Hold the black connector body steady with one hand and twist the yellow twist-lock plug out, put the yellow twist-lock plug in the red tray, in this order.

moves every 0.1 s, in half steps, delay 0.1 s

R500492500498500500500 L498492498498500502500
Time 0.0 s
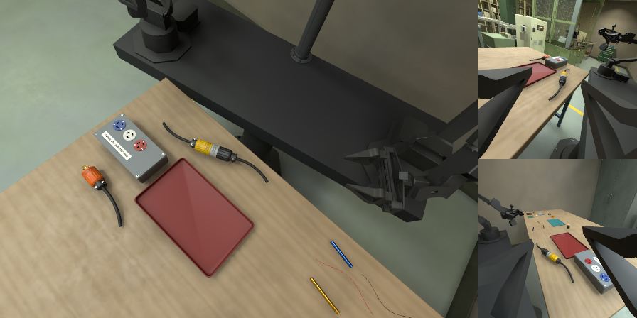C567 R463598378542508410412480457066 L572622298403508521522512597066

R506502485502496500500 L479496504498500500500
R515520461508492503500 L450500512498500496500
R526542431515486506500 L414506526497502490500
R535558409521482507500 L389510535496504485500
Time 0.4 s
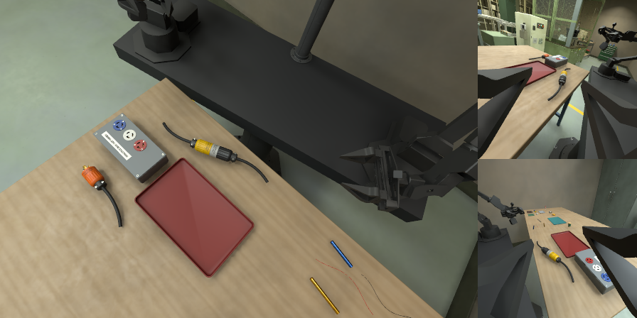C567 R464602373546513412414480453066 L567623300403511521523512597066

R540566396523478509500 L374514542496504481500
R543572390527476509500 L368516543496502479500
R545574390529476509500 L366518543497502477500
R545576392531474510500 L364522543495502475500
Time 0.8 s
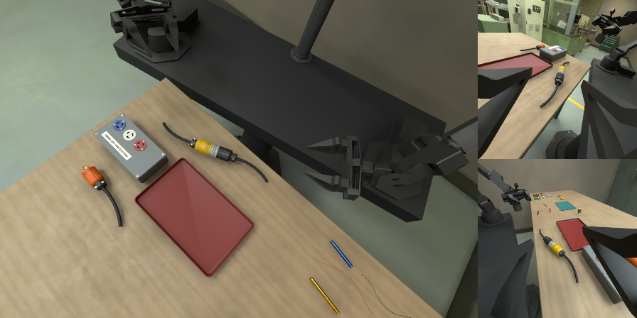C567 R471616357555530422423484439066 L547628308406524524527511596066

R544576398531472510500 L366528543495502473500
R545576409531470512500 L368532545495502471500
R543574420531468512500 L370540545494504469500
R542570430531468512500 L374550546492506465500
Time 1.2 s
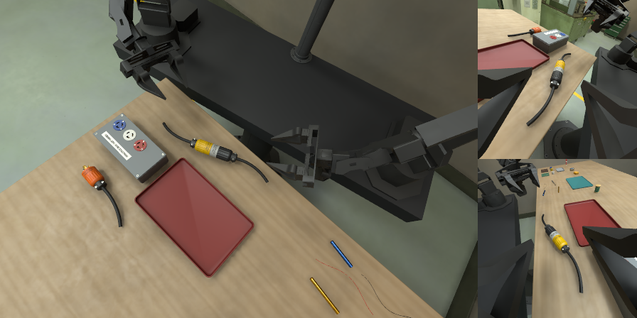C567 R477630342564547439434494426066 L527635315412541525530506595066

R539566442533468514500 L389556539490508465500
R536560452533468514500 L412554530490510469500
R532552463529468513500 L440538517487510476500
R527544473525470513500 L463520508
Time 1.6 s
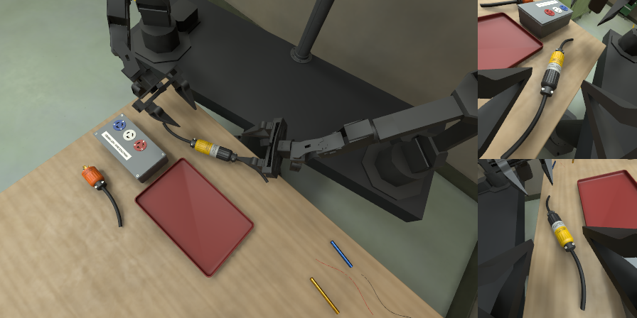C567 R483642335569561462447507416066 L513646321424559526533500594066

R520530480517476510500 L478502501490506497500
R516514486509484505500 L486492500494504501500
hold
L490484501
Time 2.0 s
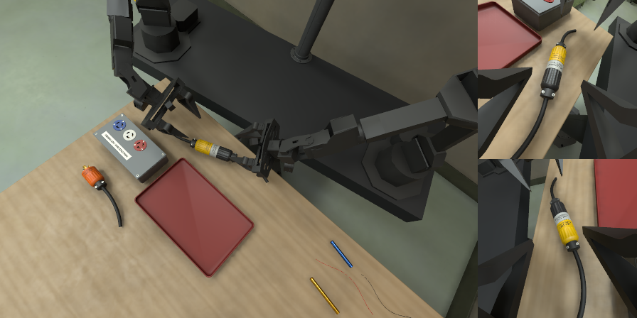C567 R485647333570567475455513412066 L511648321427563526535503594066

hold
hold
R506504487500494502500 L482496502498502500500
R506520481504490504500 L473510503498504496500
R511538477509484505500 L465524504497506492500
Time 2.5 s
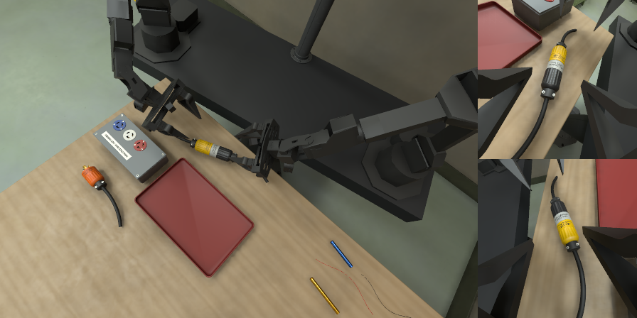C567 R485649332569568476456514411066 L511649321428564525535503593066

R515546476511480505500 L463534506495508487500
R521550478511480505500 L463540508495508487500
R526550481507484505492 L465544508495508487492
R528546485504490504500 L469540508495508491500
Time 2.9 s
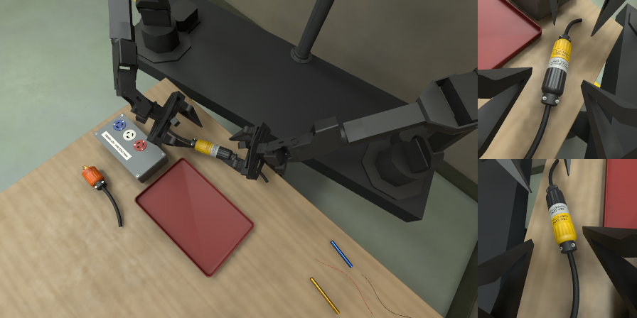C567 R486658330569572489465520409066 L506657322434570527538500593066

R526538487500494502500 L473534507496506496500
R520526486 L479520508
R516516484 L483510508
hold
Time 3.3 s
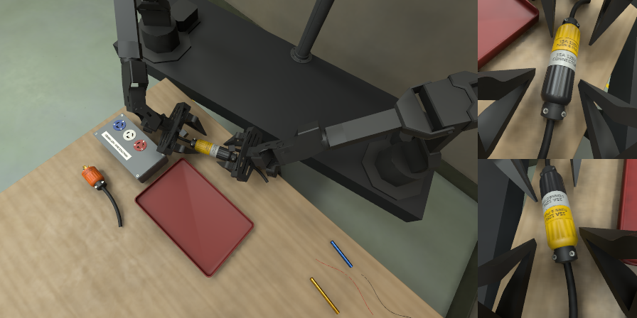C567 R490666329568573493468521408058 L504665322439574527541500591058

L485488504500500504500
hold
R503490490498502498460 L488482501500500504460
R503490490498502498460 L490482503500500504460
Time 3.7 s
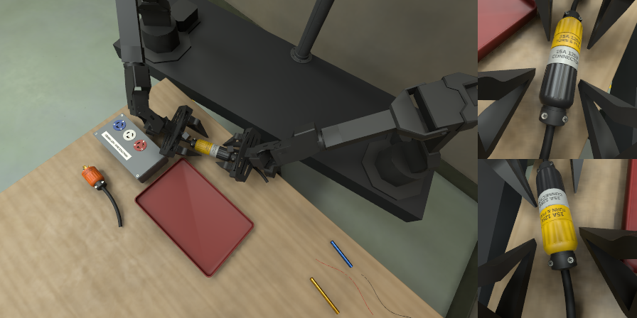C567 R491667329568573493468521408058 L503666323439574527541500591058

R501490490498502498460 L490484503500500504460
R503490492498502498490 L488482501500500504490
R503490490498502498490 L488482501499500506490
R503490490498502500490 L488482501499500506490
hold
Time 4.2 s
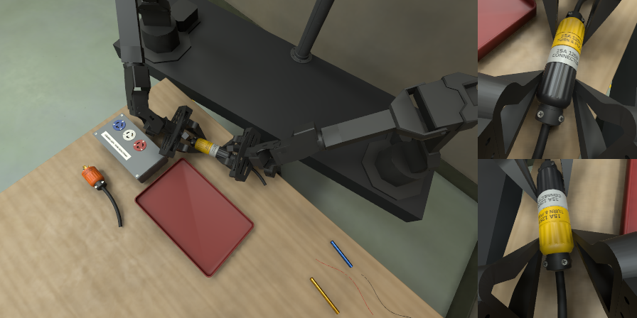C567 R490667328568573493468521408037 L503667323439575527541500591037

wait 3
R505490495488508503500 L490482501502506504500
R506488497477514505500 L490482503502512504500
R508488501467518510500 L489480505504518504500
R505486505460518515500 L491480509504518502500
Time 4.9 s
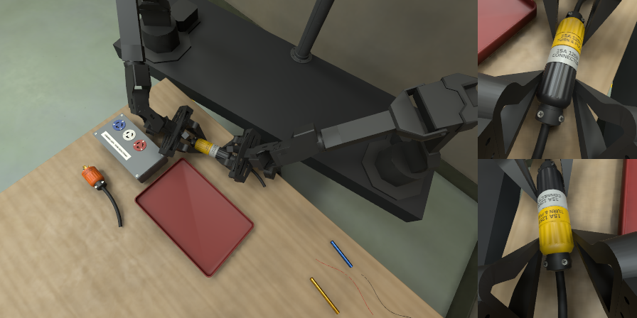C567 R491667328566573486463515408037 L503667322440575529545501589037

R505486507460518517500 L491480511506518503500
R505486507460518517500 L491480511506518501500
R505486507459518519500 L491480511506518501500
R505486507461518520500 L491480511506516501500
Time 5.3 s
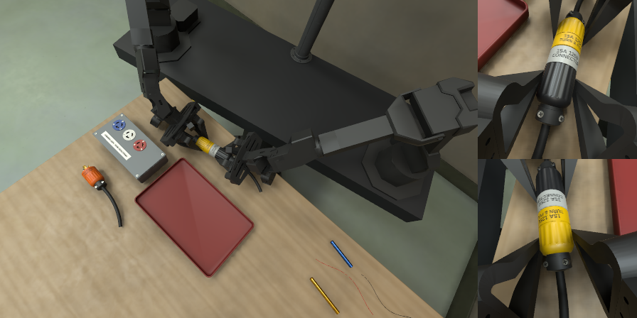C567 R492667329557574464453494412037 L503667322444575536555500584037

R505486509468518518500 L491480511504518502500
R503488508472516517500 L490480513504514502500
R501488506481510512500 L491480511506508503500
hold
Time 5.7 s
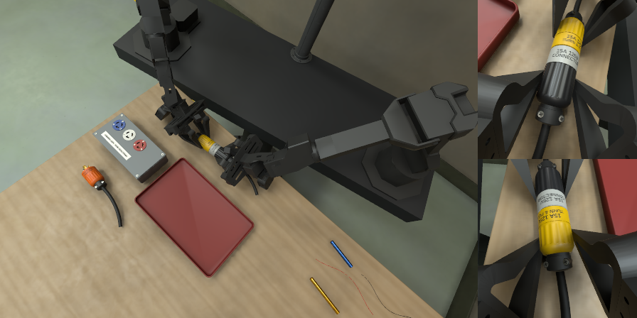C567 R493666330545571447446475420037 L504667323449575542563500578037

R498490504
hold
L489480509506496501500
hold
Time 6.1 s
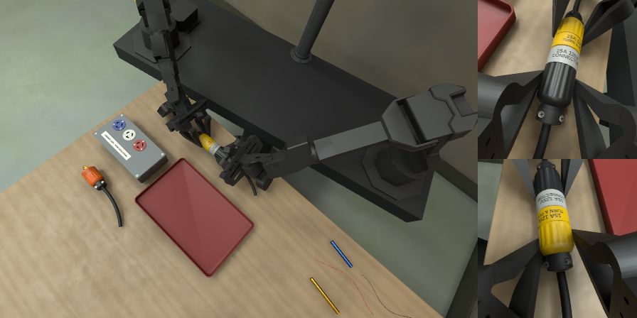C567 R493666330544571445444473422037 L504667323449575543564500576037

hold
R500488496487498507500 L496492502504498498500
R499486494483500508500 L502504496503500494500
R485490492487504511500 L512518487503500490500
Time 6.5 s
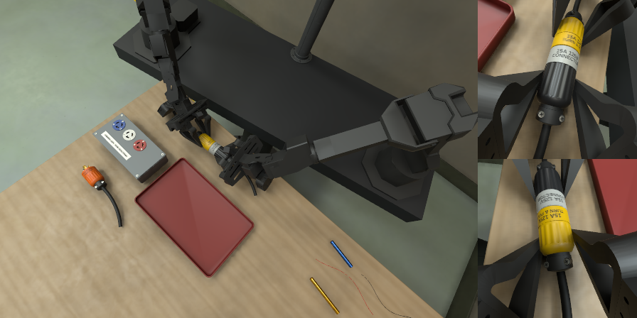C567 R493666330543570442444470423037 L504667323450575543565500576037

R469496490493508509500 L519530478501498488500
R451502490497510508500 L526538467502494486500
R435506490499512508500 L531546457500494484500
R423510501503514508500 L533550456500492484500
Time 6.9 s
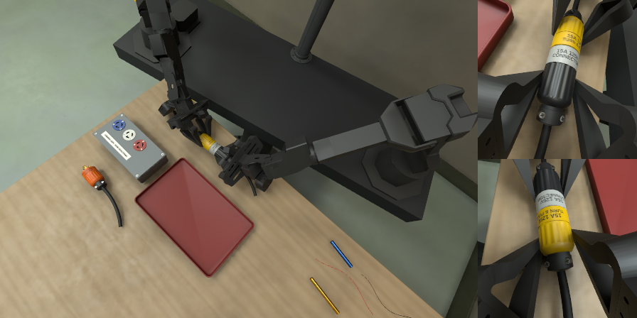C567 R493666330541569440443468424037 L504667323451575544566499575037

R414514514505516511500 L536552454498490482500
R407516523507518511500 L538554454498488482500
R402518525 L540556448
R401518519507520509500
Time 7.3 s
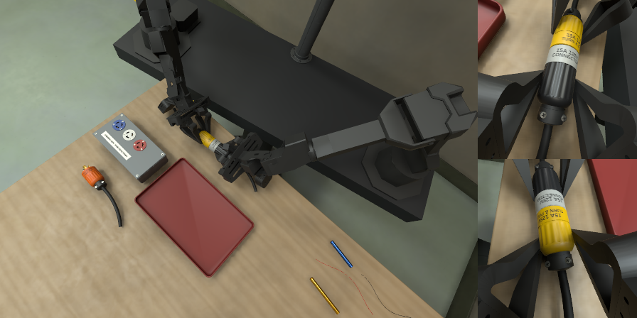C567 R492666334541570441444468424037 L504667327451575545566498575037

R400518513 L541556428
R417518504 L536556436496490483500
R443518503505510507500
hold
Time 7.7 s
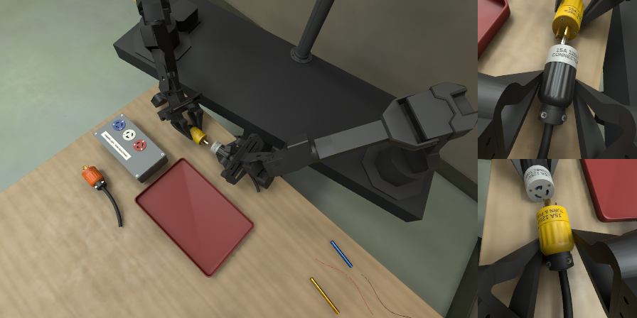C567 R485666336537571440439469427037 L505667324451575544564497577037

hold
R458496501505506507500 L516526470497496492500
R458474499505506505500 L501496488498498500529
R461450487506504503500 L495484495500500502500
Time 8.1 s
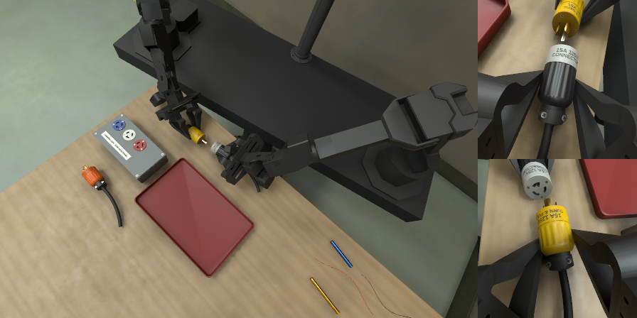C567 R482666336535573442436473428037 L505668324452576543564496577049

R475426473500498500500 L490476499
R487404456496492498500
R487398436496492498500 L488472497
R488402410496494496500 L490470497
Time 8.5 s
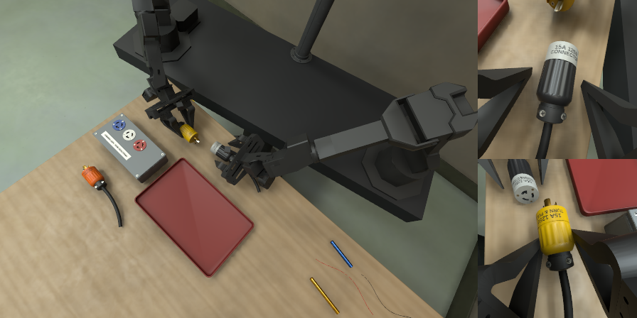C567 R478658333537575446434480427037 L505667324452576544564496577066

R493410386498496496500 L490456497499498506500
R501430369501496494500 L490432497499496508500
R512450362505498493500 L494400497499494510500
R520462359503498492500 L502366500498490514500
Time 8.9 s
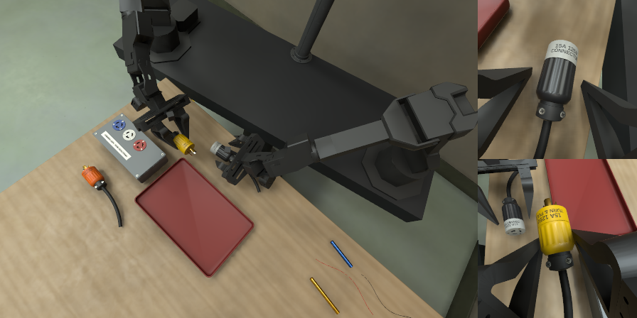C567 R478647315541575448434485426037 L506665324453577543562494578066

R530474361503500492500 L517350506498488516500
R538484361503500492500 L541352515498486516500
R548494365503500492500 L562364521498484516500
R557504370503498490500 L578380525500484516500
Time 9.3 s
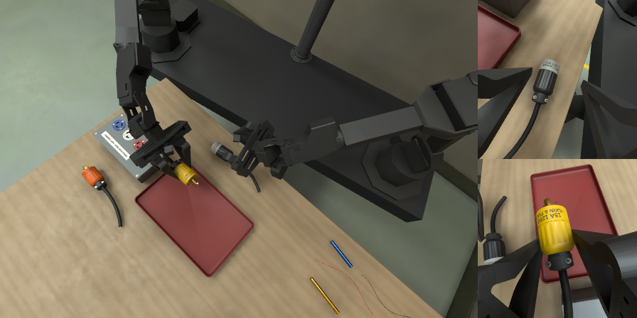C567 R482647293544576451432492427037 L511647325446575539555497583066

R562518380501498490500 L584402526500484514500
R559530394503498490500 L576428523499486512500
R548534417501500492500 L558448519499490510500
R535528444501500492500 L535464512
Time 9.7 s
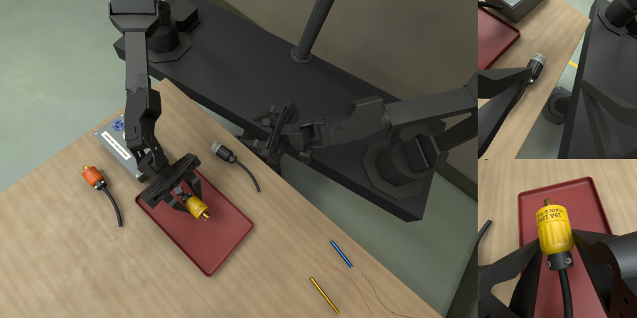C567 R491655276547575455432499427037 L523637328440572534549499587066

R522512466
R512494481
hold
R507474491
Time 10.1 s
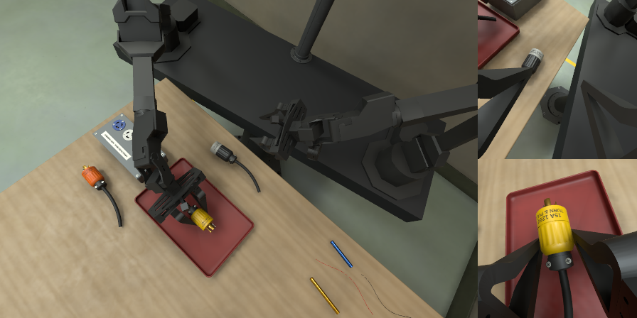C567 R493661273548576456432500427037 L526637329440572534548499588066

hold
R507478491
R507490491
R509502489
R509508489
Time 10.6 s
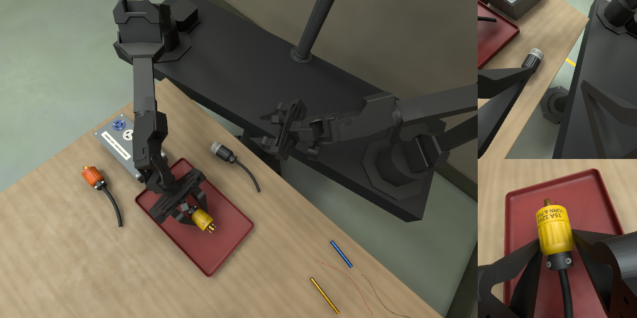C567 R493662272549575456432501427037 L526637329440572534548499588066

R509508493
R509502493
R507496495
R506492497
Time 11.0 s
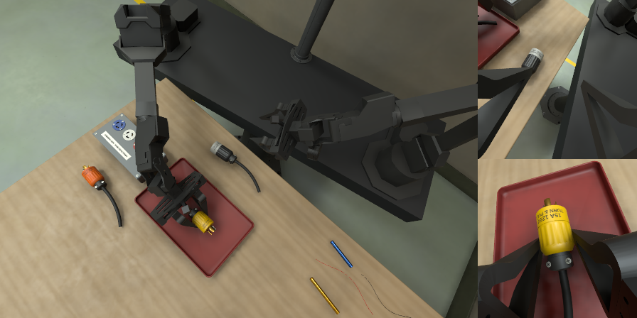C567 R493665272549575455432500427037 L526637329440572534548499588066

R506488497
hold
hold
R506488499498498498523
hold
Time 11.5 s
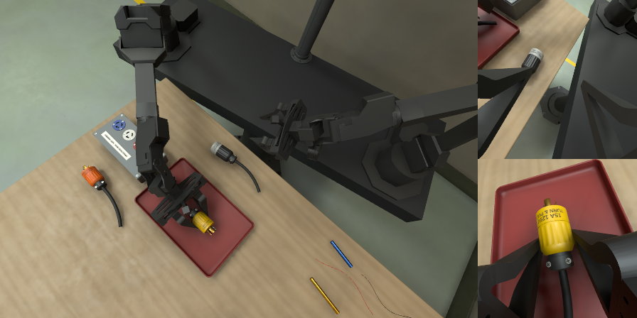C567 R493666272549575455432500427038 L526637329440572534548499588066

hold
R504484496496500500500
R503472494
R503448494494500497500
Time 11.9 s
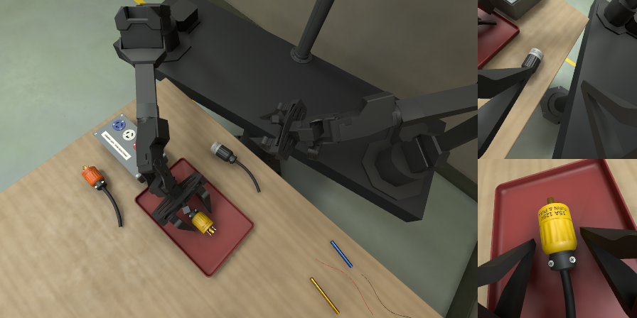C567 R493667272549575456432501426060 L526637329440572534548499588066

R500416496493500495500
R498372498489500493500
R492324499485500490500
R481294506481502488500
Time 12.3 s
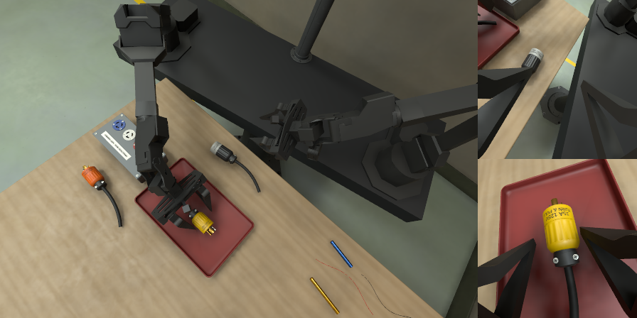C567 R494660273551575457433503426060 L526637329440572534548499588066

R470302513479502488500
R463332522481502490500
R465372522485500492500
R476408515
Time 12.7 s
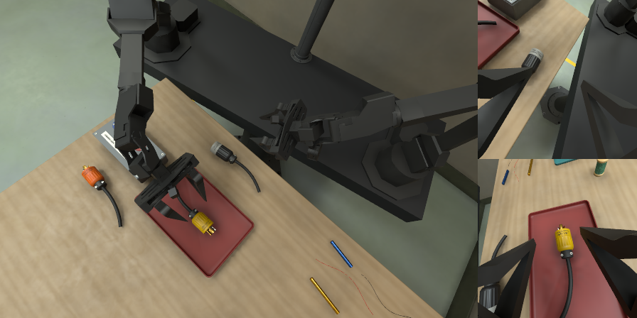C567 R489639276554569452433501426060 L526637329440572534548499588066

R489432509
hold
hold
R502446502490500497500
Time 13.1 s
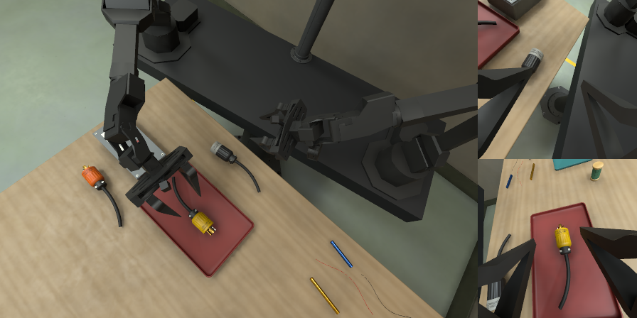C567 R487638277554569452433502426060 L526637329440572534548499588066

hold
hold
hold
hold
hold
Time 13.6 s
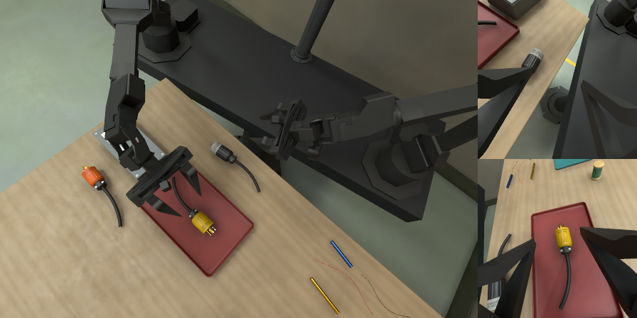C567 R488638277554569452433502426060 L526637329440572534548499588066

hold
hold
hold
hold
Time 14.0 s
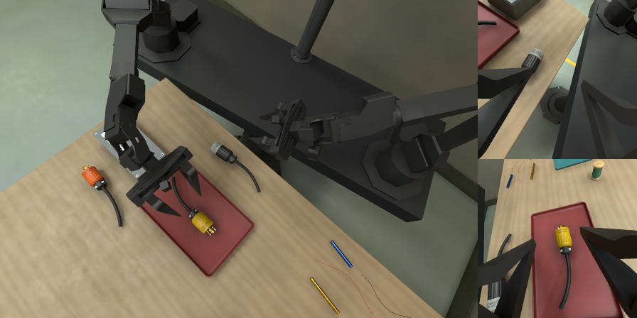C567 R488638277554569452433502426060 L526637329440572534548499588066

hold
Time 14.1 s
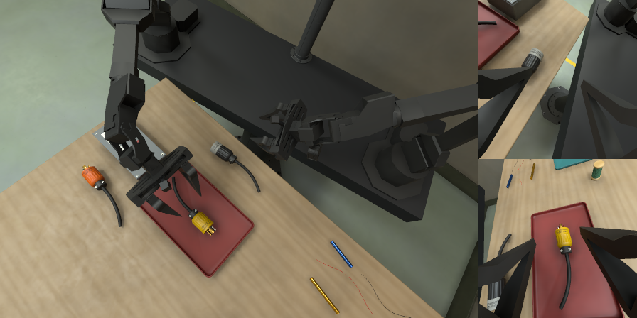C567 R488638277554569452433502426060 L526637329440572534548499588066

hold
hold
hold
hold
hold
hold
hold
hold
hold
hold
hold
hold
hold
hold
hold
hold
hold
hold
hold
hold
hold
hold
hold
hold
hold
hold
hold
hold
hold
hold
hold
hold
hold
hold
hold
hold
hold
hold
hold
hold
hold
hold
hold
hold
hold
hold
hold
hold
hold
hold
hold
hold
hold
hold
hold
hold
hold
hold
hold
hold
hold
hold
hold
hold
hold
hold
L498474502
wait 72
done
